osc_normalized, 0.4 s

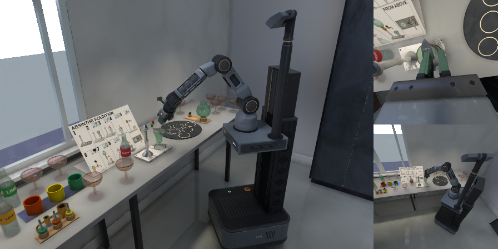R 594 -52 193, 37 -43 -82, -76 -65 0, 14. Base. Camera 713 1426 811, -17 -90 -40, -98 19 -2

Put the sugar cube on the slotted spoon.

[0.107, 0.067, -0.006, 0.007, -0.003, 0.048, 0.72, 0.000, 0.000, 0.000]
